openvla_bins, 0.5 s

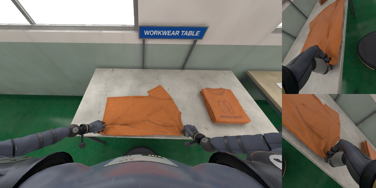R 331 301 725, 0 57 82, -15 -81 56, 0, tips 15 36 125, 20 51 126, 3 51 126, -13 47 122, -28 49 109. L -305 288 733, 0 57 82, -83 45 -32, 0, tips 15 -34 125, 20 -49 125, 4 -48 126, -13 -47 122, -28 -90 109. Base. Head 0 55. Camera 793, 0 -57 -82

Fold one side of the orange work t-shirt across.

128 129 128 128 128 128 0 128 128 128 128 128 128 128 128 128 128 129 128 128 129 129 128 129 128 128 128 128 0 128 129 128 128 127 128 128 128 128 128 128 128 128 129 128 128 128 128 128 128
